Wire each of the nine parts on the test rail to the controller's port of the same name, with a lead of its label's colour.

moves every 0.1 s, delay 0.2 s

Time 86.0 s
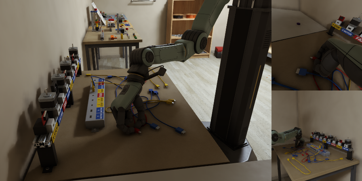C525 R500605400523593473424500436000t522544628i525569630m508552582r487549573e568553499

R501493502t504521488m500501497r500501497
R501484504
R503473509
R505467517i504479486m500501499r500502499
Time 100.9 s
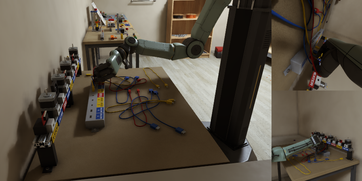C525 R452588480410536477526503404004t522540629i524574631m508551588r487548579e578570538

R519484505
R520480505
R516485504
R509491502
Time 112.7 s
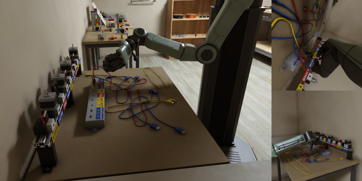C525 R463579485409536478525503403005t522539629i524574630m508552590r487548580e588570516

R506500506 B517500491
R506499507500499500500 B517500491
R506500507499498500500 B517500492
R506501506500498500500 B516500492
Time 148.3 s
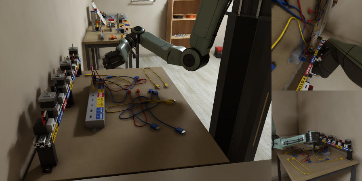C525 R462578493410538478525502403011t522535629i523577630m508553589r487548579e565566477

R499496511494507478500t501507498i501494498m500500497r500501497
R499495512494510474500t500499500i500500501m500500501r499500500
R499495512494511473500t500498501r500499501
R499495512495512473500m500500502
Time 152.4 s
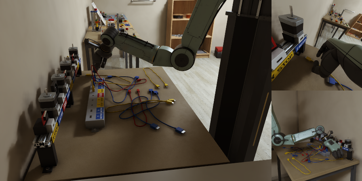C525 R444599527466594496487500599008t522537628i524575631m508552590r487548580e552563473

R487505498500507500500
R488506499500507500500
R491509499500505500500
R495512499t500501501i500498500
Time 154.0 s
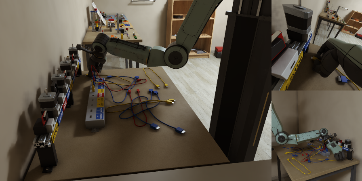C525 R438605526466594499499500600000t522542628i525568631m508552584r487548575e544561473

Rt504522487m500500496r500501497
R500500499
R501494498m500501498r500501497
R502486496
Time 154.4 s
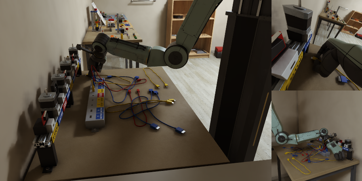C525 R438605526466594499499500600000t522542628i524568631m508553578r487549571e544561473

R503477490501499500500
R505469484i505479485m500501499r499502499
R508462476501499500500
R509459471502498500500
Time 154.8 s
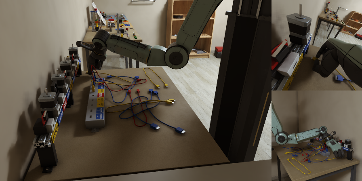C525 R439599524466594500499500600000t522542628i524568631m508553576r487550568e545561472

R507464470502498499500
R503472473502498499500
R494486481
R489498490
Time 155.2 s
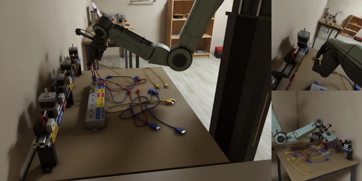C525 R442583513466594502496497600000t522542628i524568631m508554576r486552567e547562468

R490502496500500500500
R493502498
hold
hold
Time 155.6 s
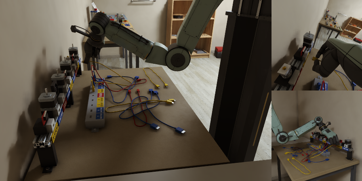C525 R439579507466594503495495600000t522542628i524568631m508554576r486552567e544561467

hold
R499500500
hold
hold
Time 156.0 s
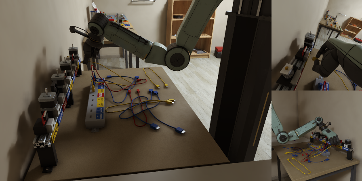C525 R438580507465594503495495600000t522542628i524568631m508554576r486552567e543561467

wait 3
R497499500500500501500
R494498500499500502500
R494499500499500502500
R496500500
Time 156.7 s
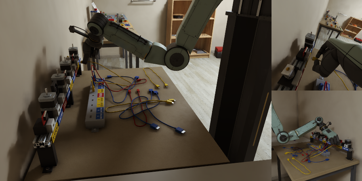C525 R437579507464593502495496600000t522542628i524568631m508554576r486552567e543561467

R497500500
R497500500
hold
R498501500
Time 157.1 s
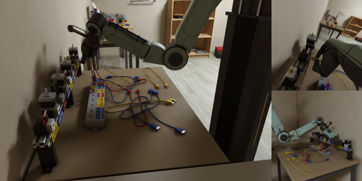C525 R435579507463593502495496600000t522542628i524568631m508554576r486552567e542560467

hold
R498501500
hold
R497500500
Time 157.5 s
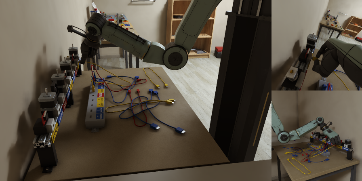C525 R435580507463593502495496600000t522542628i524568631m508554576r486552567e541560467

R496500499
R496500499
R496500499t504521489
hold
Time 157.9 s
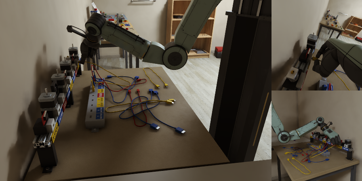C525 R434580507463593502496496600000t521542628i524569631m508554576r486552567e541560467

hold
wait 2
R497500499
R496500498
R495500498
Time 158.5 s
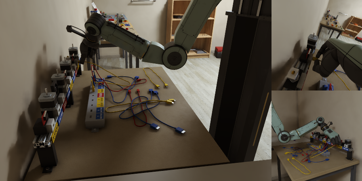C525 R434580507463593502496496600000t521542628i524569631m508554576r486552567e540560467

R495499498
R495499497
R495500497
hold
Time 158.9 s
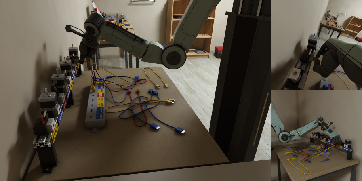C525 R433579507463593502496496600000t520542628i524569631m508554576r486552567e539559467

hold
R498500499t503511495i502488493
R501500500t501500500i500499500
R502501500t500499500i500501500
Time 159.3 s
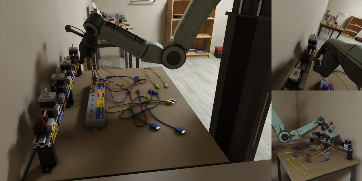C525 R433579507463593502496496600000t520542628i524569631m508554576r486552567e539559467

R502500500
R503498500t500499500i500501500
R504495500t500498500i500501500
R506488500t500495500i500505500
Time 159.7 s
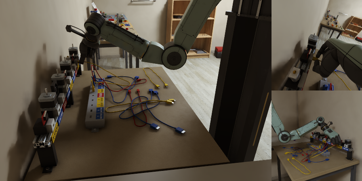C525 R434579507463593502495496600002t521541628i524570632m508554576r486552567e540560467

R508480500t500497500i499505499m500499503r500499502
R509473500t501499500m500498508r501497507
R509469499i500501499m500498509r501497508
R507475499m500499508r500498508
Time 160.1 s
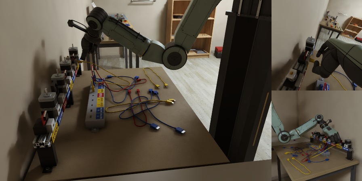C525 R437573507463593502495496600008t521537628i524575631m508553578r486551569e540560467

R504486500m500500506r500500505
R501493500m500500503r500500503
Rm500501502r500500502
R500499500
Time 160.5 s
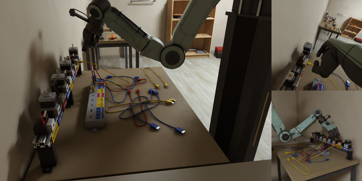C525 R439563507463593502495496600007t522538628i524575630m508552588r486549578e538559467

Ri500499500
Rm500500501
hold
R501500500t501498500i500502500
R505504501t500497500i499503500
R510510503t500497500i499503500
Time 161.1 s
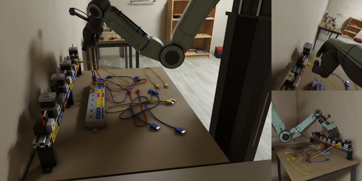C525 R439563507463593502495496600007t522538628i524575631m508552590r486548580e538559467

R517517506500499499500
R524523509499498499500
R530529511499498500500
R534534512499498500500
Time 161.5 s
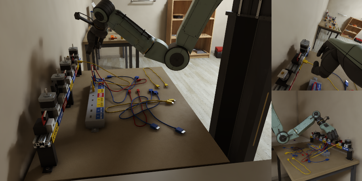C525 R445568508464593501494496600012t522535628i523578631m508552590r486548580e543561468

R536536513499498499500
R537536513499498499500
R534534512499498499500
R531532510499498499500
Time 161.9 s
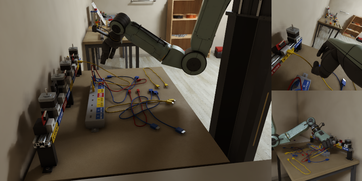C525 R460583514465594498491499600012t522535628i523578631m508552590r486548580e561566467

R525525508
R519519506500499500500
R512511504
R506505502
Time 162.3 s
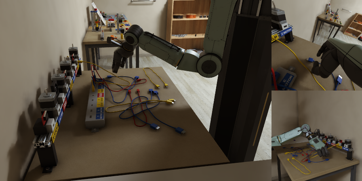C525 R472596518466594496488500599012t522535628i523578631m508552590r486548580e577568464

R502502501
hold
hold
hold
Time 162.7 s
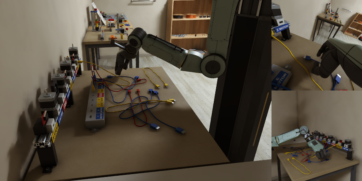C525 R475598519466594496488500599012t522535628i523578631m508552590r486548580e581568463

hold
R492502501500497499500
R484504501500494499500
R481505501500494500500
R482506501500495500500
R488509501500496500500
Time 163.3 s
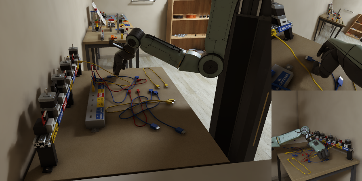C525 R472599519467594494483500599012t522535628i523578631m508552590r486548580e578568464

R495510502
R498507505
R498503509
R498501511
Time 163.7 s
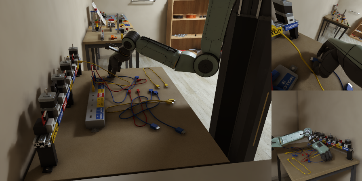C525 R466603520467594492478500597012t522535628i523578631m508552590r486548580e574567465

R498501511
R501501506
R503501500i500498500
R503502498i501495500
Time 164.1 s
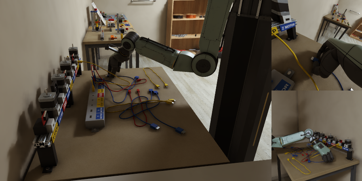C525 R465604524467594492478500597012t522534628i523578631m508552590r486548580e572567466

R503503499
R502503500i500495500
Ri500495500
Ri500495500
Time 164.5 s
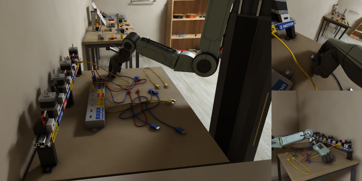C525 R466605524467594492478500597010t522534628i524574631m508552590r486548580e574567466

Ri501495500
Rt501504499i501496498m500500499
Rt501514495i502489493m500500497r500500497
Rt503521491i504483488m500500496r500500496
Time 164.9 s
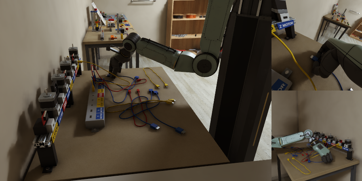C525 R467605524467594492478500597008t522534628i524569631m508552590r486548580e574567466

Rt503521490i505481487m500500496
Rt503517492i504484489m500500496r500500497
Rt502512494i503487492m500500496r500500497
Rt502508496i502491494m500500496r500500497
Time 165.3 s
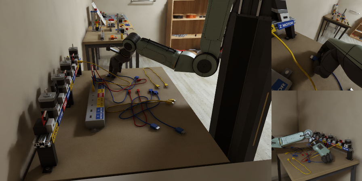C525 R467605524467594492478500597004t522537628i524569631m508553586r486548576e574567466

Rm500500496r500501497
Rm500500496r500501497
hold
R499499500t501507497i502491495m500501497r500501497
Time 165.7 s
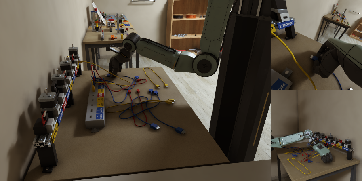C525 R467605524467594492478500597004t522538628i524570631m508553580r486549572e574567466

R498493500500501500500t501506498
R495486501t501505498i501492496m500501498r500501498
R487478502500502500500r500502499
R479471502500504500500
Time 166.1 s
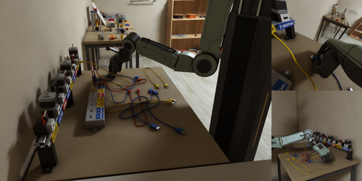C525 R466604524467594493478500598005t522538628i525570631m508554576r486550569e573567466

R470464504501506500500
R463461504501507500500t501507497i502490495
R461463504501506499500t501508496i502489494
R463469503501506499500t502510496i503488493
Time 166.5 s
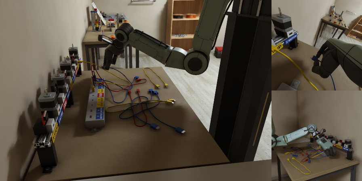C525 R457592525466594495484499599005t522538628i524570631m508554576r486552568e562566470

R469483502501504500500t502511495i503486492
R476496500t502513494i503485491
R484501499
R491501499500501501500
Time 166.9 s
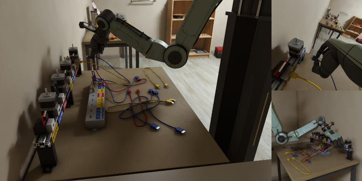C525 R441579527467594500493498600005t522538628i526570631m508554575r486552568e543560474

hold
R499500500
hold
hold
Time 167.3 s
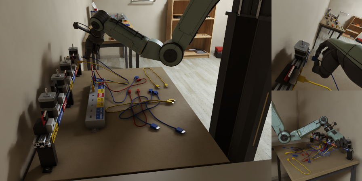C525 R437580526466594500494498600004t521538627i529569631m508554575r486552568e539559474

hold
R497501501500501496500t504512495
R494501502499502494500
R493500501499501496500
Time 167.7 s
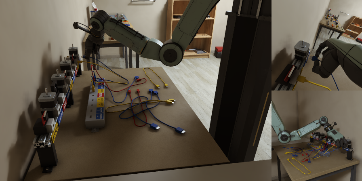C525 R436580526466594500494498600004t521539627i529569631m508554575r486552568e539559474

R495500500
R497499499
R498499499
R498500500
